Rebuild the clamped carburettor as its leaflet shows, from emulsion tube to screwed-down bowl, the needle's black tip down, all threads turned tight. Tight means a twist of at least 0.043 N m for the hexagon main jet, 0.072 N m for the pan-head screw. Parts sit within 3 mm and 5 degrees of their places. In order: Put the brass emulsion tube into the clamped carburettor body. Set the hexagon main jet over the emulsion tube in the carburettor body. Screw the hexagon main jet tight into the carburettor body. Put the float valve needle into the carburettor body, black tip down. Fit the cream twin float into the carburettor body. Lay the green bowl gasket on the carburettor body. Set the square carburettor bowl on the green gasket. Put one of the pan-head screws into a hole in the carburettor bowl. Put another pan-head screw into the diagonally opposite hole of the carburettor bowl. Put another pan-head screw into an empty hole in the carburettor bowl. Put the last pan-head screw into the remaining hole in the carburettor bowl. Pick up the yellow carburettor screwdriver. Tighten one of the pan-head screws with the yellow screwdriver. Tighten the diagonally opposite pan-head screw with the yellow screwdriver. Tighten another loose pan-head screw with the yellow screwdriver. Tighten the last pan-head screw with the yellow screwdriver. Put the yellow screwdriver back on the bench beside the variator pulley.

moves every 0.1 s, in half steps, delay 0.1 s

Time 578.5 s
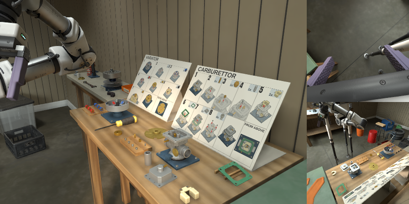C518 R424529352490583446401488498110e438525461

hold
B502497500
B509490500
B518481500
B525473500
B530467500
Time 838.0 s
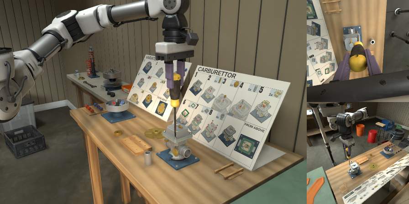C518 R515548430500600500437500422031e433503464

R498500500498386500500e498500500
R500500500500388500500e500504502
R498500500500388498500e498498500
R499500498500388498500e500504502
R498500500498388500500
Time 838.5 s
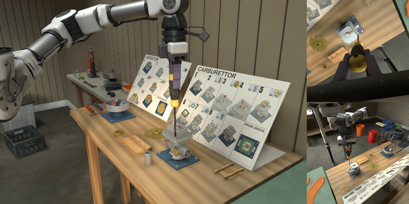C518 R515548430500600500536500407031e432503464

R500500498498388500500e500500500
R500498498500386500500e500498500
R499500498500392500500e503508503
R498506500500418500500e501510504
R500512500500452500500
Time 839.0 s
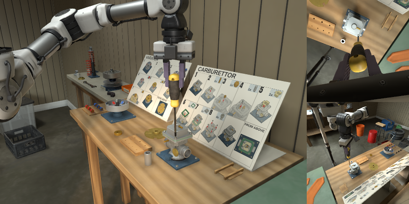C518 R515548430500600500596500472031e433503464

R502508500500506500500
R500504500500556500500
R500502502500592500500
R500502502500608502500e504522507
R500502502501612502500
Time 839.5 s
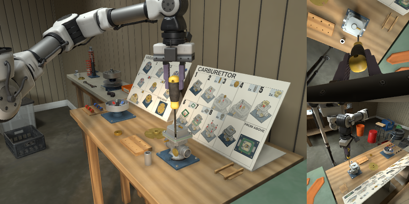C518 R515550430500600500585500447031e434508466

R500502500501612502500
R502502500501614502500
R501502502500614502500e504506501
R501502502500614502500
R500502500500612502500e500500500
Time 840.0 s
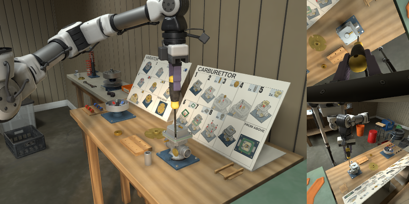C518 R515550430500600500497500400031e435512467

R502502500501612502500e500496498
R500502500501612502500
R500502500501612502500e502498499
R500502498501612502500
R500502498501612502500e504502499
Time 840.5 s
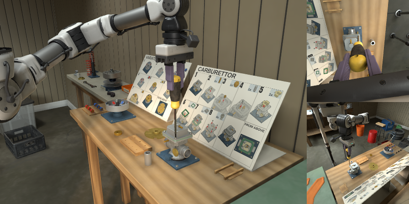C518 R515550430500600500418500443031e436512467

R500502498501614502500e501490496
R500502500501614502500
R500502500501612502500e500496498
R500502498501612502500e500496498
R500502498501612502500e502504500
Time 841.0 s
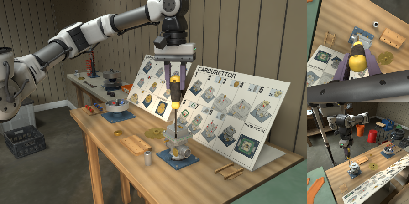C518 R516550430500600500414500552031e436512466

R499502498502614500500e500498500
R498502500502614500500
R498502500502612500500
R500500500501602502500
R500496500501550502500
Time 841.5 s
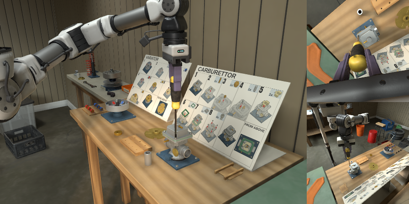C518 R515550430500600500501500600031e437516467

R500490500500488500500
R500490500500436500500
R502494500500404500500e489466493
R502498500500390498500
R501498502500388498500
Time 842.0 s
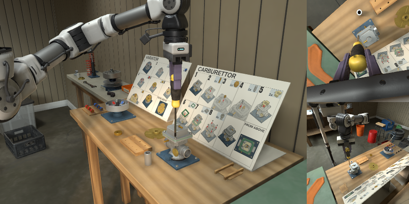C518 R516548430500600500463500593031e436510466

R500500502499388498500e491480496
R500500502499386498500
R500500502498386500500
R500498502498388500500e492474492
R500498502499388498500e496494499
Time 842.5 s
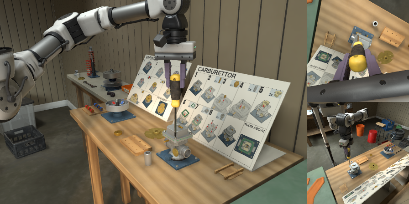C518 R516548430500600500401500515031e433503464

R500500502500388498500
R500500502500388500500e500500500
R498498500498388500500e498500500
R498500500499388498500e499510504
R498500501500388498500e498500501
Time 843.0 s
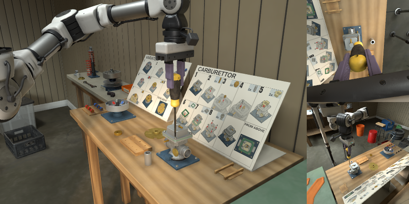C518 R515548430500600500437500422031e433503464

R498500500498388500500e501506502
R498500500498386500500e498496500
R500500500500386500500e498498500
R498498500500388500500e498496500
R499500498499388498500e500504502
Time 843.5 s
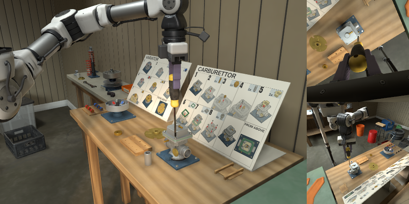C518 R515548430500600500536500407031e433503464

R499500498500388498500e498498500
R500500498500388500500e502502500
R500500498498392500500e502502500
R500506500498416500500
R500510500500446500500
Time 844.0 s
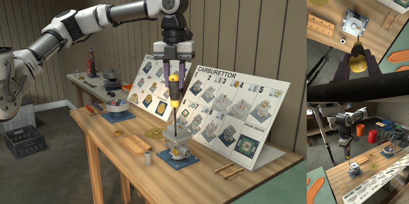C518 R515549430500600500596500472031e433503464

R500506500500474500500
hold
hold
R500502500500500500500
hold
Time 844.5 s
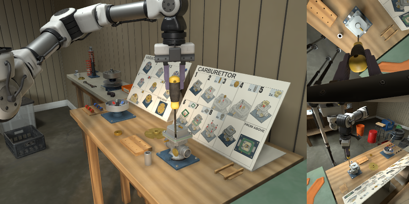C518 R515550430500600500600500497031e432502464

R500502500500506500500
R500502500500534500500
R500502500500566500500
R500502502502588500500e512536511
R500502502500600502500
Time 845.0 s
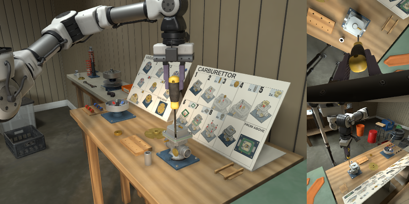C518 R515550430500600500590500457031e433506465

R501502502500606502500
R500502500500608502500
R500502500502608500500e505514503
R500502500500608502500e500500500
R501502502500606502500
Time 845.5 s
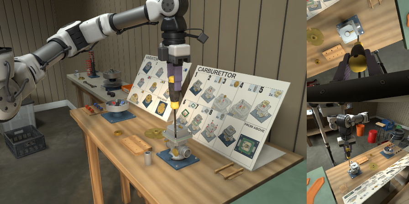C518 R515550430500600500514500401031e435511467

R502502500501606502500e502498499
R502502500501606502500
R500502500501606502500e506512501
R502502500501606502500e500496498
R502502500501606502500
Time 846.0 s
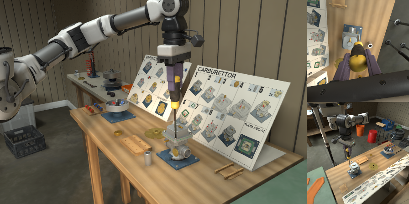C518 R515550430500600500425500434031e436512467

R500502500501606502500e504506501
R500502498501608502500e499492498
R500502498501608502500
R500502498501606502500e500496498
R500502500501606502500e499490498
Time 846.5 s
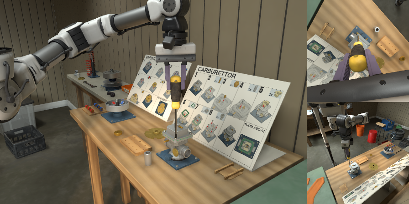C518 R516550430500600500404500526031e436512466

R498502500502606500500
R499502498502606500500e498496500
R500502500501606502500
R500502500501606502500e506512501
R498502500502600500500
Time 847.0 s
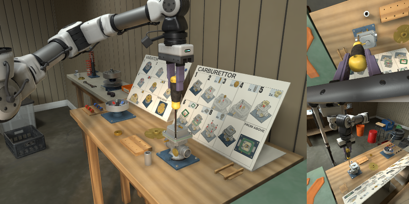C518 R515550430500600500468500595031e436513467

R498502500502564500500
hold
hold
R500502500500502500500
hold
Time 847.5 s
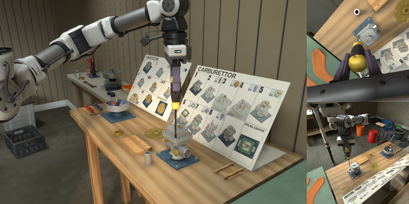C518 R515550430500600500496500600031e437515467

hold
R497476503500492500500
R493450511500480498500
R481440528503452495500
R467454548504426491500
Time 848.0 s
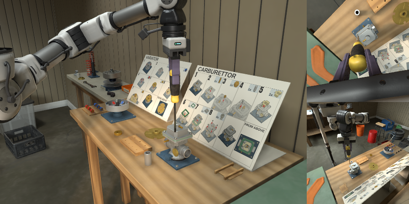C518 R513542432502600501479499598031e434510467

R460468560503412486500
R454478567505410489500
R451486570508412492500
R449492572510412492500
R446496575510412494500
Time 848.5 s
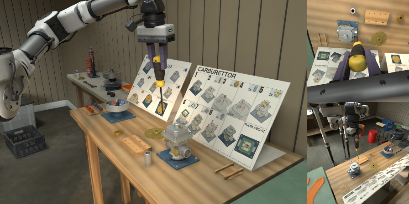C518 R501537450507599512414500551031e414502468

R444500577511412497500
R441504578513412497500
R441508578513410499500
R439510578512410501500e470492495
R438514575512412503500e479502501
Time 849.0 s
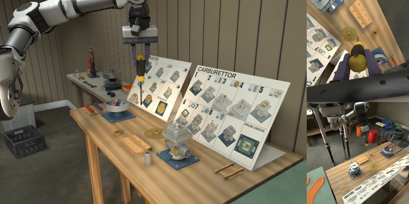C518 R485538471492597523404500471031e402496465

R438518575511412505500e484502500
R436522573511412507500e491508504
R437526571510412509500e495510505
R437532571508412510500
R437536569506412510500
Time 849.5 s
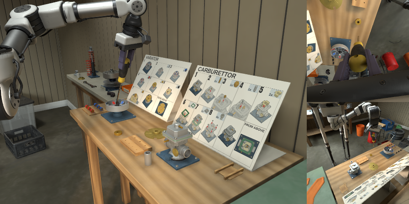C518 R468545490468593515457499410031e399499466

R440544565503412511500
R443556564503412511500
R448566559501416511500
R456578551500428508500
R465588541498442508500e509534513
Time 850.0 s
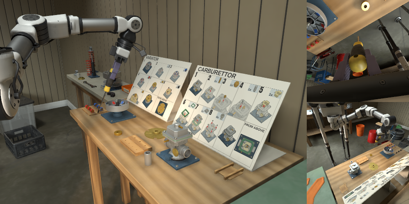C518 R454561506457589485533500405031e400508470

R479588526499468504500e508526510
R490578516502490500507
R504560509503500497500
R518544511504502493500
R540546520508502484500
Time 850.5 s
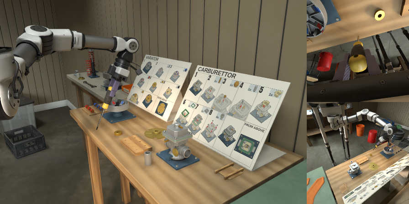C518 R452579510460589479546500411031e401514472

R560558532513500474500
R564568535516500469500
R560574532516502469500
R551578527517502467500
R544582523516500469500
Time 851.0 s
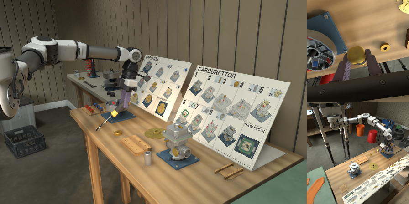C518 R468598518483598491546500411032e403526475

R531578518515500473500
R522568512512502478500
R513554505508500485500
R507540504504500491500
R504522501
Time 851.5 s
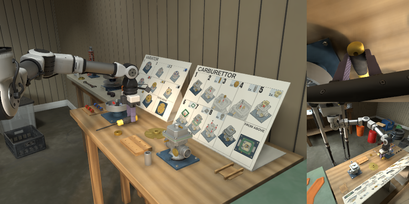C518 R473614521499600500546500411032e398535475

hold
R500510500
hold
R500510500500500500523
hold
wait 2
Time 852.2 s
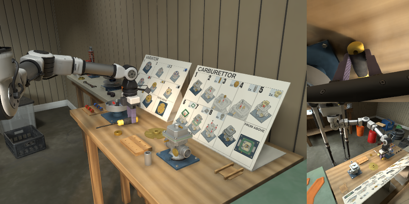C518 R473614521500600500546500411035e398535475

hold
hold
R500494500
R500472500
R500448500
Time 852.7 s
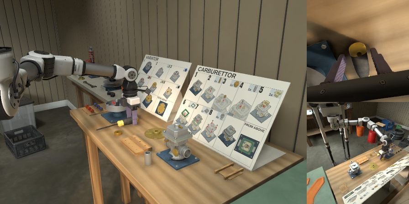C518 R473613521500600500546500411055e398534475

R502438500504500493500
R504440501508500484500
R505446503512500476500
R507448504514500470500
R507448504517500467500
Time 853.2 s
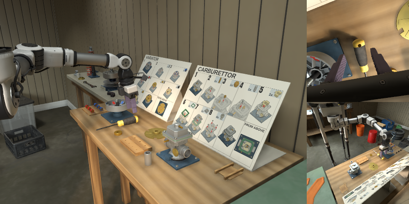C518 R474598522516598508546500411055e387528473

R507446504517500467500
R510446502517500467500
R510450502516502469500
R504468501509502480500
hold
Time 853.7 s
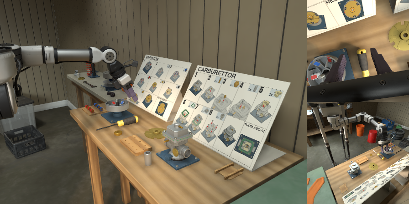C518 R476585523541588522546500411055e372528468

R502500500
hold
hold
hold
hold
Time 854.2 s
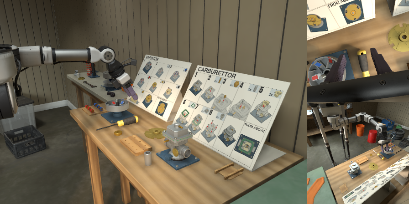C518 R476585523542588522546500411055e372528468

hold
hold
hold
hold
hold
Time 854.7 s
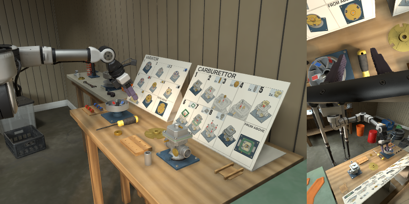C518 R476585523542588521546500411055e372528468

done
